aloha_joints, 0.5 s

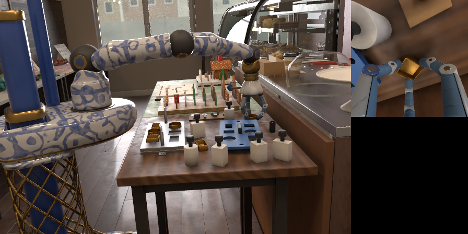R joints -145 -81 -119 50 -64 74 3, 672 -152 23, 1 0 -100, 99 10 1, 44, tips 0 -27 146, 28 14 146, -27 15 146. Torso joints 550. Base. Camera -184 -1176 411, 42 86 -27, 89 -46 -7
[-2.527, -1.420, -2.069, 0.866, -1.120, 1.298, 0.048, 0.31, 0.000, -0.027, 0.146, 0.028, 0.014, 0.146, -0.027, 0.015, 0.146, 0.550, 0.000, 0.000, 0.000]

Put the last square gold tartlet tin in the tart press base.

[-2.476, -1.319, -2.027, 0.957, -1.094, 1.357, 0.025, 0.20, 0.000, -0.019, 0.143, 0.013, 0.008, 0.142, -0.013, 0.008, 0.142, 0.550, 0.000, 0.000, 0.000]
